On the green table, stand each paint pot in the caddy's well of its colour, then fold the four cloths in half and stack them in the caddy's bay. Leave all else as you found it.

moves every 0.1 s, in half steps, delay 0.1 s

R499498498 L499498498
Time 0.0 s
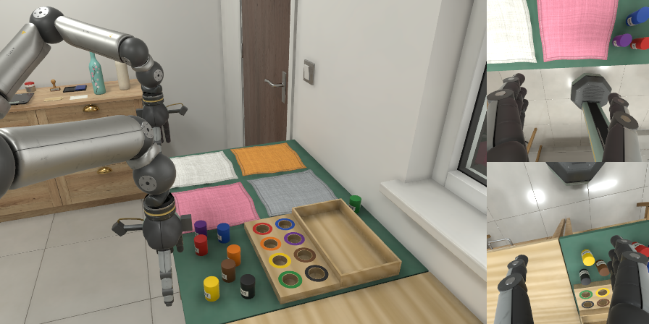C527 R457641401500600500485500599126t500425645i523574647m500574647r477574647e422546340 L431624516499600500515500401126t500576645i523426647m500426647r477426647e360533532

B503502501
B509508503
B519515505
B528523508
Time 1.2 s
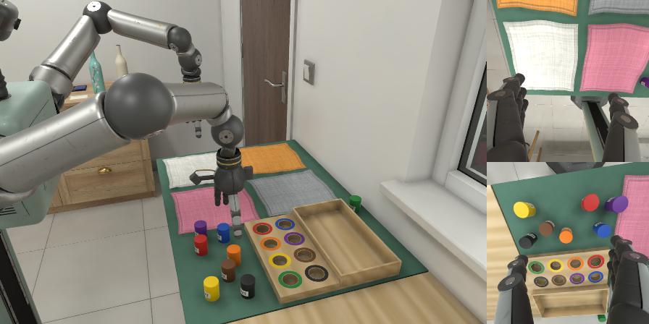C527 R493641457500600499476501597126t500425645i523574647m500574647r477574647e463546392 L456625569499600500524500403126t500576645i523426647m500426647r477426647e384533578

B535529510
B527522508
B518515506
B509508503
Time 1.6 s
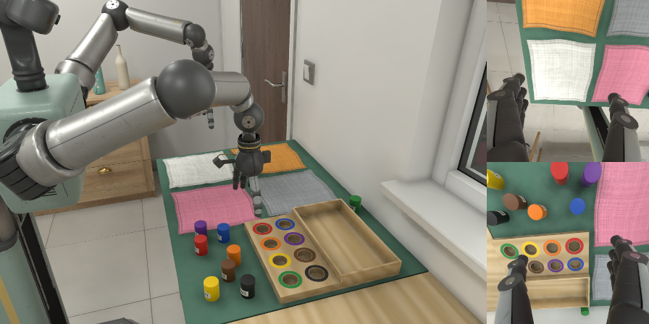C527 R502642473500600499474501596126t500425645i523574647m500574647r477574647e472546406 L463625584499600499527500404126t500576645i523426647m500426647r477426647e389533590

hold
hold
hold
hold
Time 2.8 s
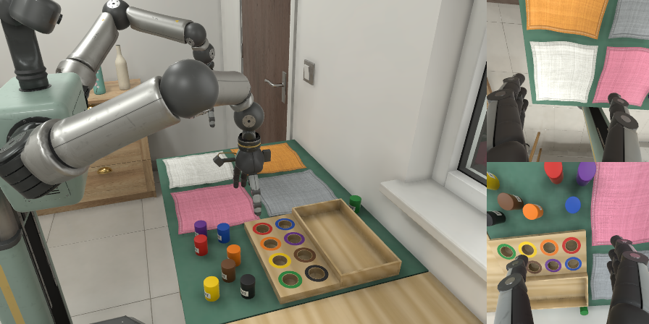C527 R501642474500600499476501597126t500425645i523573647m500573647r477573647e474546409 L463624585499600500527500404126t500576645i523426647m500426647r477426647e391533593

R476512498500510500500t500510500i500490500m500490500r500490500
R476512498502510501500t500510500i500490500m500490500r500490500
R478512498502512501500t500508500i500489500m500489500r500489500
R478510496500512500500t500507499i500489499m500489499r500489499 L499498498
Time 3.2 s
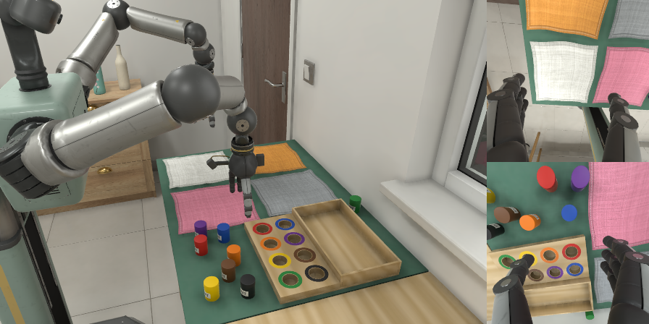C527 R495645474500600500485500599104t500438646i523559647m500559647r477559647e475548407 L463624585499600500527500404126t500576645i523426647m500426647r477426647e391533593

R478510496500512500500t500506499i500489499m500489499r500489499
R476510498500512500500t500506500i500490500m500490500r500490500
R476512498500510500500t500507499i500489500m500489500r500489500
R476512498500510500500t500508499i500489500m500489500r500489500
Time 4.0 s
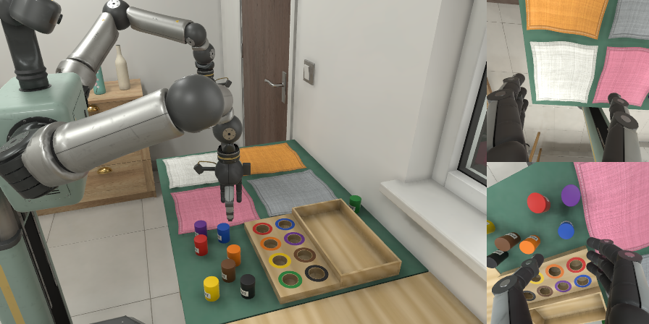C527 R487650474500600500502500600067t500453645i523538646m500538646r477538646e476552406 L463624585499600500527500404126t500576645i523426647m500426647r477426647e391533593

R480512497500510500500t500501500i500499500m500499500r500499500
R484512498500508500500t500502500i500497500m500497500r500497500
R488514497t500501500i500499500m500499500r500499500e501504504
R491516495t500505500
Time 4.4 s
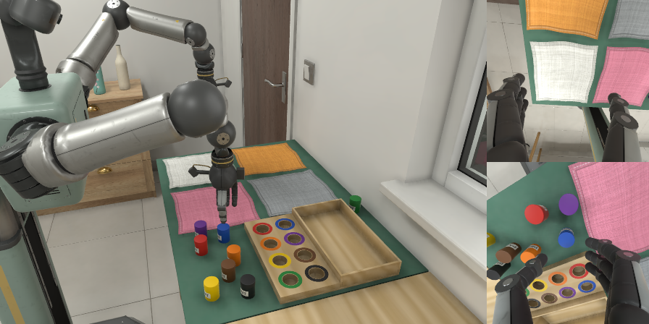C527 R483653474500600500508500600060t500458645i523535646m500535646r477535646e477554406 L463624585499600500527500404126t500576645i523426647m500426647r477426647e391533593

R491516495t500505500
R493514496t500502500i500499500m500499500r500499500
R495512497t500505500i500497500m500497500r500497500
R495508497t500501500i500501500m500501500r500501500
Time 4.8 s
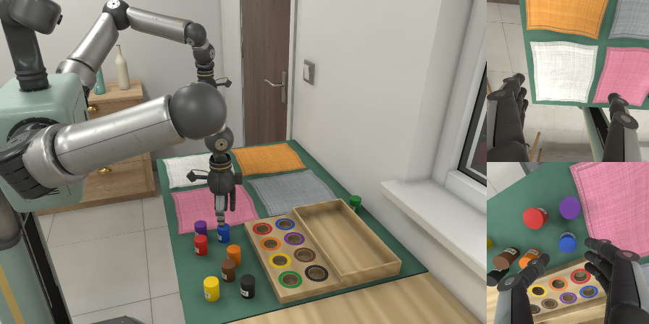C527 R482657474500600500508500600055t500461645i523534646m500534646r477534646e478555406 L463624585499600500527500404126t500576645i523426647m500426647r477426647e391534593

R497504497t500502500i500501500m500501500r500501500
hold
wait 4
R497496497
hold
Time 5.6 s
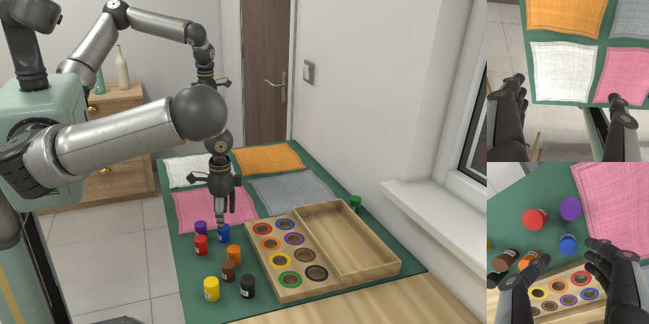C527 R481658474500600500508500600054t500463645i523535646m500535646r477535646e478556406 L463624585499600500527500404126t500576645i523426647m500426647r477426647e391534593

R499498498
hold
hold
R499508498
R499516498
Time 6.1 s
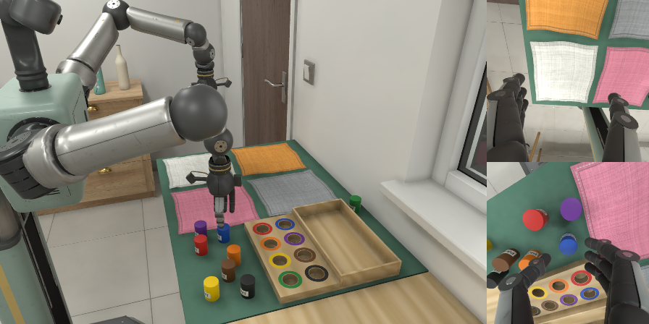C527 R481658473500600500508500600054t500463645i523535646m500535646r477535646e478556406 L463624585499600500527500404126t500576645i523426647m500426647r477426647e391534593

R498524499
R498530499
R499534498
R499530498
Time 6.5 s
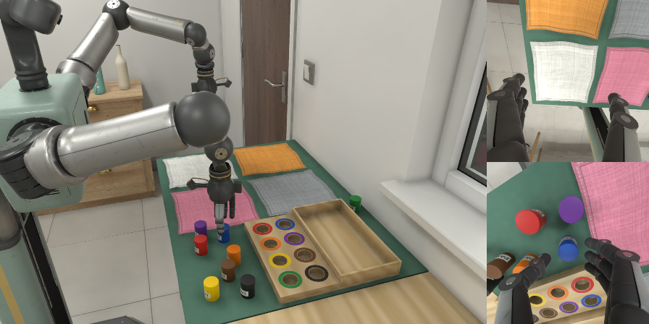C527 R481664473500600500508500600054t500463645i523535646m500535646r477535646e479559407 L463624585499600500527500404126t500576645i523426647m500426647r477426647e391534593

R498522499
R498514499
R499508498
hold
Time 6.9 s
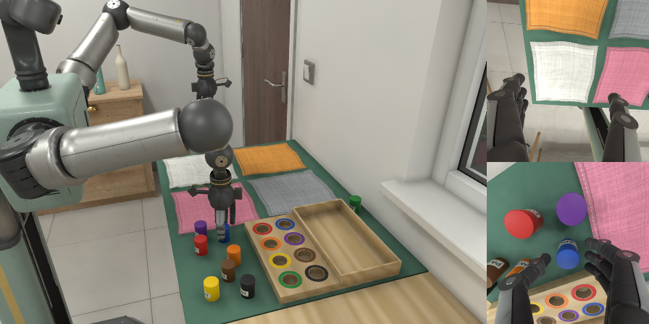C527 R481669474500600500508500600054t500463645i523535646m500535646r477535646e480563408 L463624585499600500527500404126t500576645i523426647m500426647r477426647e391534593

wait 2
Rt500504500i500497500m500497500r500497500
Rt500505500i500495500m500495500r500495500
Rt500505500
Rt500505500i500495500m500495500r500495500
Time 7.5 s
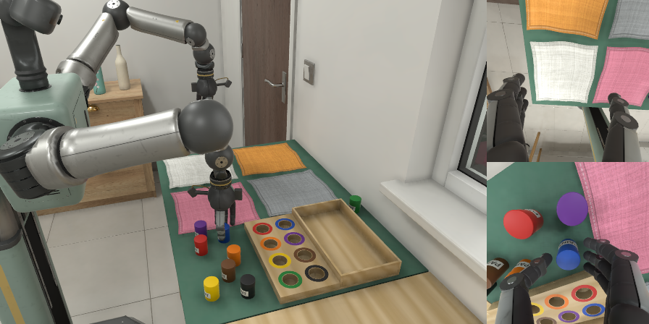C527 R481669474500600500508500600047t500467645i523531647m500531647r477531647e480563408 L463624585499600500527500404126t500576645i523426647m500426647r477426647e391534593

Rt500505500i500495500m500495500r500495500
Rt500505500i500495500m500495500r500495500
Rt500505500i500495500m500495500r500495500
Rt500506500i500495500m500495500r500495500
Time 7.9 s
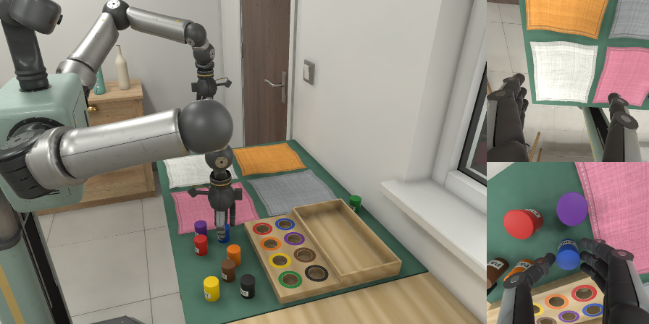C527 R481669473500600500508500600038t500471645i523526647m500527647r477526647e480563408 L463624585499600500527500404126t500576645i523426647m500426647r477426647e391534593

Rt500506500i500495500m500495500r500495500
Rt500501500i500495500m500500499r500495500
Ri500495500m500500499r500495500
Ri500495500r500495500
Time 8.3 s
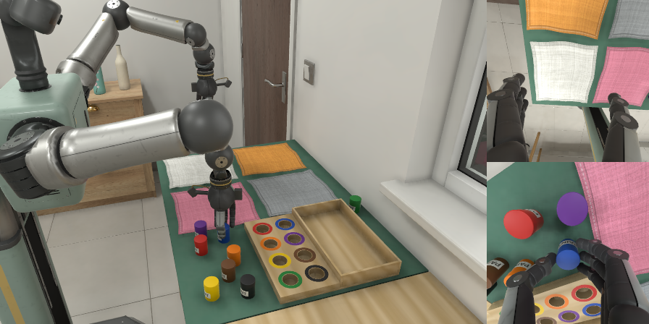C527 R481669473500600500508500600035t500473646i523520647m500526646r477520647e480563408 L463624585499600500527500404126t500576645i523426647m500426647r477426647e391534593

Rt500500499i500495500r500495500
Ri500495500m500501500r500495500
Ri500495500r500495500
Ri500495500r500495500
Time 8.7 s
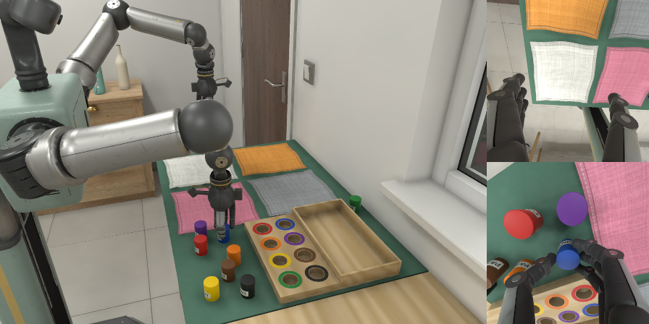C527 R481669473500600500508500600036t500473645i523515647m500526646r477515647e480563408 L463624585499600500527500404126t500576645i523426647m500426647r477426647e391534593

Ri500495500r500495500
Ri500495500r500495500
Ri500495500r500495500
Ri500500499r500495500
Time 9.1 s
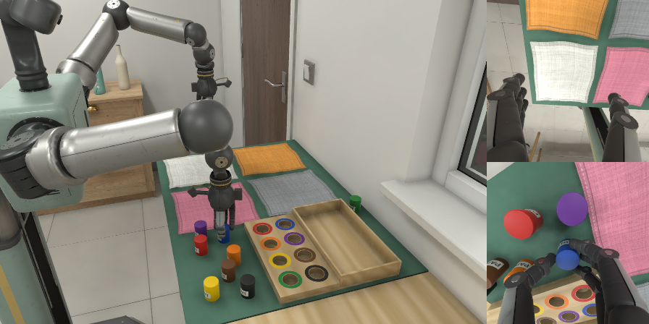C527 R481669474500600500508500600037t500473645i523510647m500527646r477510647e480563408 L463624585499600500527500404126t500576645i523426647m500426647r477426647e391534593

Ri500499499r500497499
Rt500504499i500497499m500498500r500499499
Rt500508498i500495498m500497499r500498498
Ri500495499
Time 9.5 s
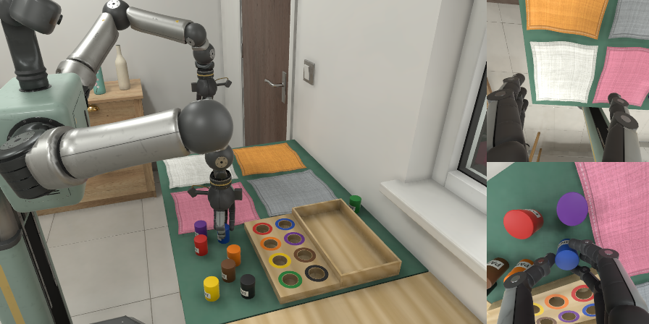C527 R481669473500600500508500600036t500473645i523510647m500526646r477509647e480563408 L463624585499600500527500404126t500576645i523426647m500426647r477426647e391534593

Rm500498500r500497499
hold
Ri500495498m500498500
Rr500496499
Rt500507499
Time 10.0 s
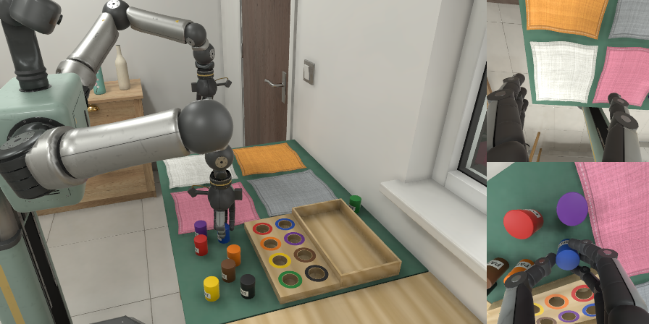C527 R481669474500600500508500600033t500474644i523510647m500525646r477508647e480563408 L463624585499600500527500404126t500576645i523426647m500426647r477426647e391534593

R499492498t500507498m500497499
R499480498t500508498i500495498
R501464498e494474500
R504452501i500494498
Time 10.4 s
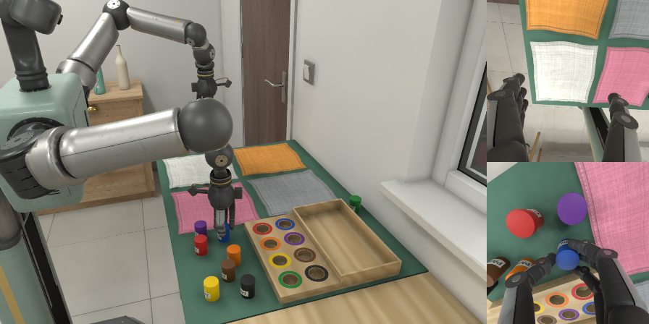C527 R481667473500600500508500600033t500474645i523509647m500525646r477508647e480562407 L463624585499600500527500404126t500576645i523426647m500426647r477426647e391534593

R521452506500498500500t500509498r500496498
R545462510500496500500m500496499
R563476513500490500500
R575488514500484500500
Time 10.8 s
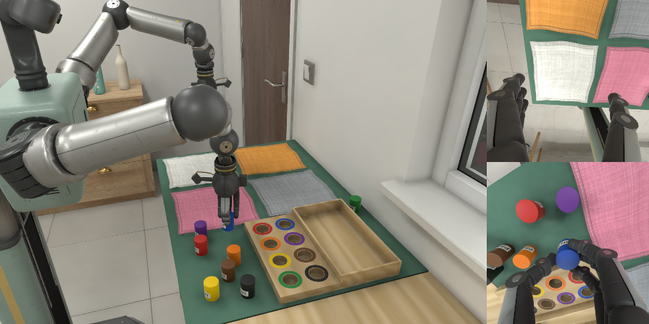C527 R486658475500600500506500600033t500474645i523509647m500525646r477508646e478556408 L463624585499600500527500404126t500576645i523426647m500426647r477426647e391533593

R580496517500478500500
R580498517501476498500e499500549
R580498517501476498500e498500553
R582498518501476498500e499508558
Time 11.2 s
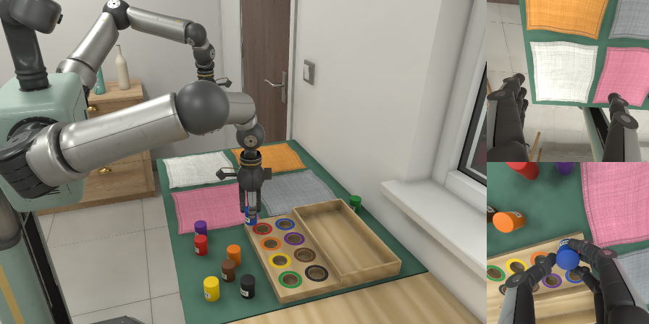C527 R504657479500600500491500600033t500474645i523509647m500525646r477508646e478556415 L463624585499600500527500404126t500576645i523426647m500426647r477426647e391534593

R576502516501480498500e498514560
R571504515501484498500
R559510512501488498500
R539518508
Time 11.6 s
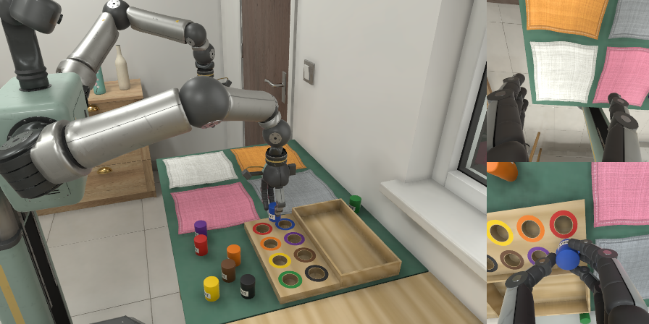C527 R521657483500600500476500597033t500474645i523509647m500525646r477508646e478558427 L463624585499600500527500404126t500576645i523426647m500426647r477426647e391533593

R522522504500498500500
R509518498e504534516
R501510496501500498500
hold
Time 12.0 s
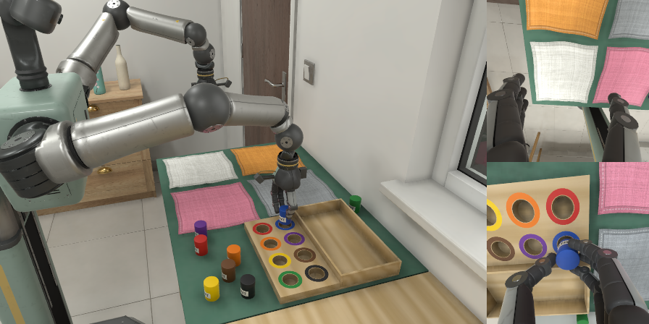C527 R528661484500600499473500596033t500474645i523509647m500525646r477508646e478564433 L463624585499600500527500404126t500576645i523426647m500426647r477426647e390533593

R497500497
hold
hold
hold
R497502495
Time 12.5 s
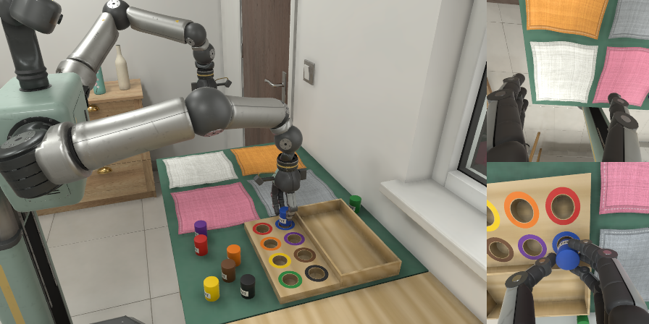C527 R528662484500600500473500596033t500474645i523509647m500525646r477508646e478565432 L463624585499600500527500404126t500576645i523426647m500426647r477426647e390533593

R496504493
hold
R497500497
hold
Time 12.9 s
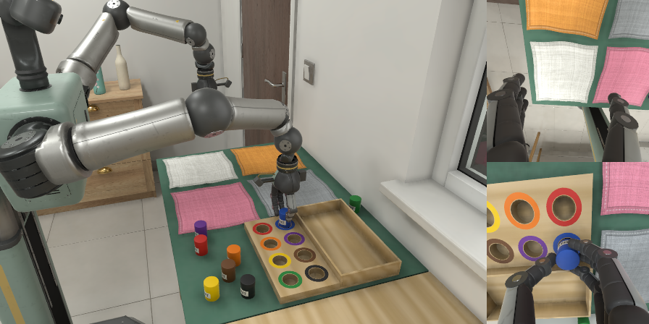C527 R528663484500600500473500596033t500474645i523509647m500525646r477508646e479565432 L463624585499600500527500404126t500576645i523426647m500426647r477426647e390533593

hold
R499500498
R501504496
R499510496
R499514498
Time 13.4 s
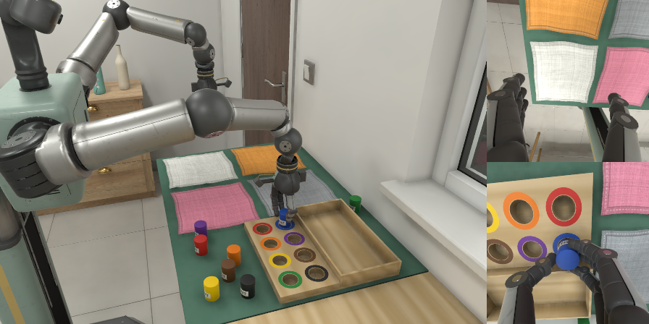C527 R528664484500600500473500596033t500474645i523509647m500525646r477508646e479566432 L463624585499600500527500404126t500576645i523426647m500426647r477426647e390533593

R499514498
R499512498
R497508497
hold
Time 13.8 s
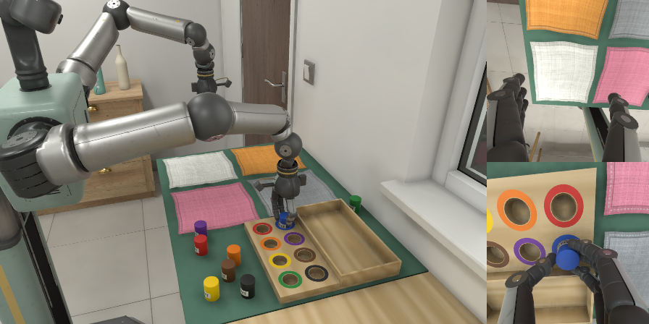C527 R528667484500600500473500596032t500474645i523509647m500525646r477508646e479568432 L463624585499600500527500404126t500576645i523426647m500426647r477426647e390533593

hold
hold
Rt500509497r500497499
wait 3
Rt500505499i500497499m500498500r500498500
Rt500501500i500499500m500499500r500499500
Rt500499500i500501500m500501500r500501500
hold
Rt500499500i500501500m500502500r500502500
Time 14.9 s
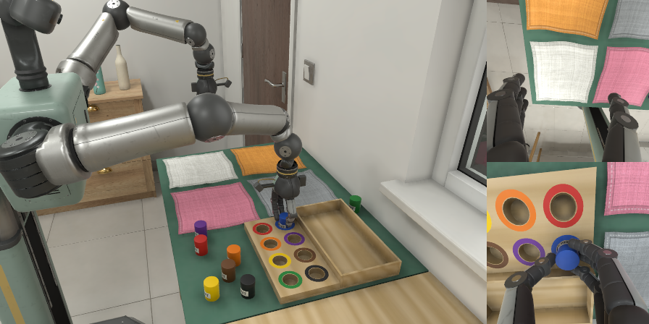C527 R528667484500600500473500596035t500473645i523510647m500526646r477508646e479568432 L463624585499600500527500404126t500576645i523426647m500426647r477426647e391533593

Rt500499500i500502500r500502500
Rt500495500i500506500m500505500r500506500
Rt500491500i500513500m500508501r500514500
Rt500490500i500517499m500510500r500518499
Rt500494500i500517499m500507500r500519500
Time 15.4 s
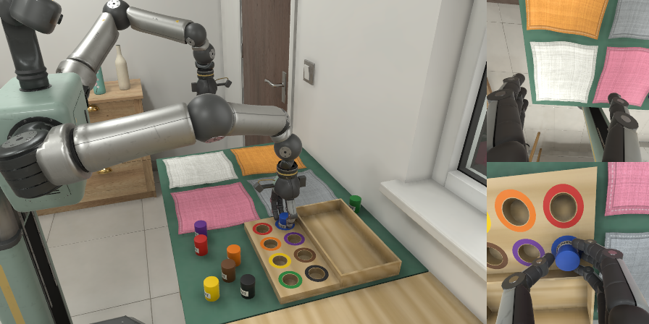C527 R528668483500600500473500596046t500468645i523518647m500531647r477517646e479568432 L463624585499600500527500404126t500576645i523426647m500426647r477426647e391533593

Ri500511500m500503500r500512500
Rt500501500
Rm500498500
Rt500503500
Rm500497500
Rm500497500
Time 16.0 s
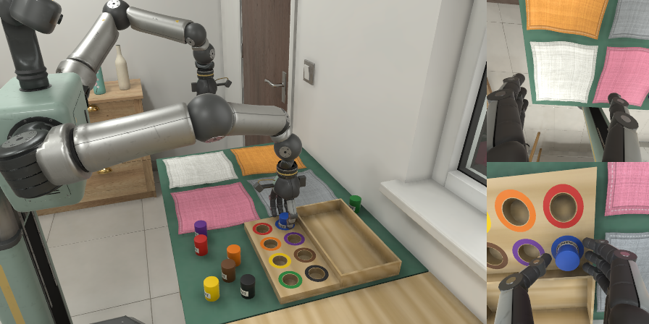C527 R528668483500600500473500596050t500466645i523531647m500534646r477531646e479568432 L463624585499600500527500404126t500576645i523426647m500426647r477426647e390533593

Rm500497500
R499494498
R499486498
R497474497
R497462497
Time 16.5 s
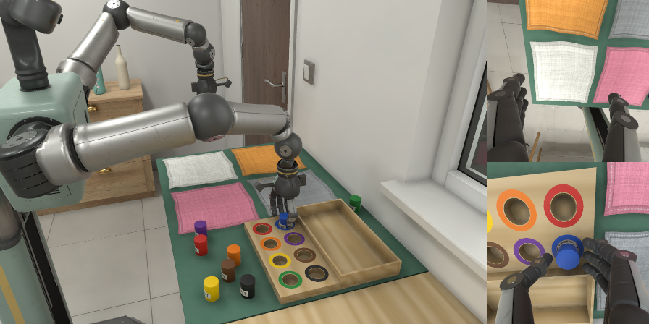C527 R528667484500600500473500596048t500466645i523531647m500532647r477531646e479567432 L463624585499600500527500404126t500576645i523426647m500426647r477426647e390533593

R488458497t500497500i500504500m500503500r500504500
R469462494
R448472492500494500500
R430482490500484500500
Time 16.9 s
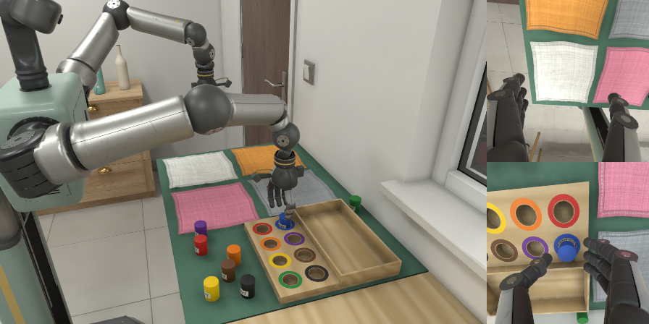C527 R525659483501600500473500596051t500465645i523534647m500533647r477534646e478562428 L463624585499600500527500404126t500576645i523426647m500426647r477426647e390533593

R421492487500478500500e498474462
R416496488499474502500e497478466
R416498490499472502500e498486470
R416498490501472502500e499490473
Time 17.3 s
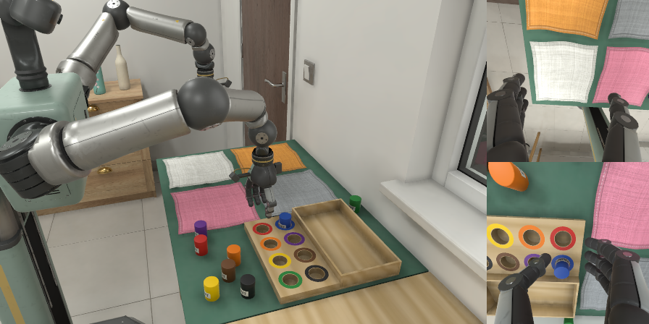C527 R508656481501600500459501591053t500464645i523535647m500534646r477535646e478556419 L463624585499600500527500404126t500576645i523426647m500426647r477426647e391533593

R416498490502472501500e497490479
R416498488500472500500e496490482
R416498488499472502500e497492489
R416498490499472502500e498492491
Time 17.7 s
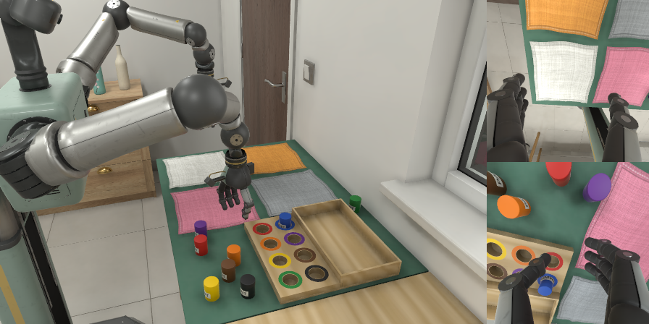C527 R490657480501600500440500580053t500464645i523535647m500534646r477535646e477553413 L463624585499600500527500404126t500576645i523426647m500426647r477426647e391534593

R420500491500472500500e499494498
R426502490500476500500e498494501
R438508492499484502500
R452514493499492502500
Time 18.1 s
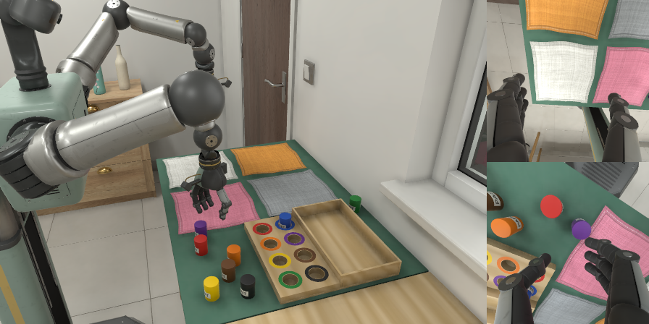C527 R473657478501600500425501566053t500464645i523535647m500534646r477535646e477551412 L463624585499600500527500404126t500576645i523426647m500426647r477426647e391534593

R466514495
R476512496
R485508496
hold
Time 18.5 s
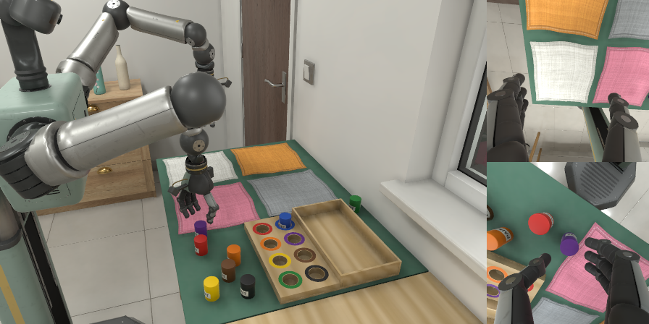C527 R464660477500600500423500563053t500464645i523535647m500534646r477535646e477553414 L463624585499600500527500404126t500576645i523426647m500426647r477426647e391534593

hold
hold
R499504498
R496512499
R496520499
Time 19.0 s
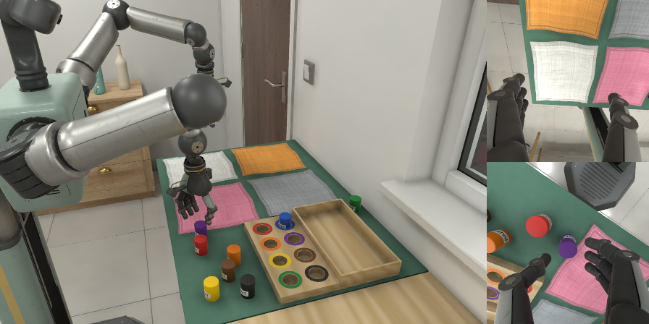C527 R464661477500600500423500564053t500464645i523535647m500534646r477535646e477554414 L463624585499600500527500404126t500576645i523426647m500426647r477426647e391534593

R496526499
R497528497
R499526498
R499520498
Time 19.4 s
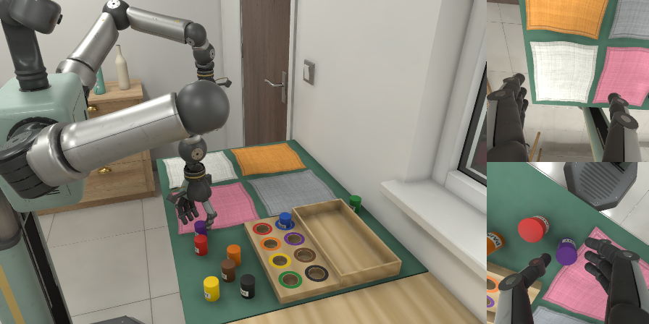C527 R463666477500600499423500564053t500464645i523535647m500534646r477535646e479557416 L463624585499600500527500404126t500576645i523426647m500426647r477426647e391534593

R499514498
hold
R498502499
hold
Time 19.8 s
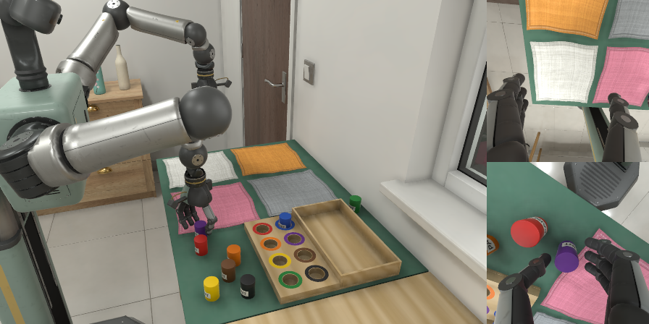C527 R463670477500600500423500564053t500464645i523535647m500534646r477535646e479560417 L463624585499600500527500404126t500576645i523426647m500426647r477426647e391534593

hold
Rt500502500i500498500m500498500r500499500
Rt500505500i500495500m500495500r500496500
hold
Rt500505500i500495500m500495500r500496500
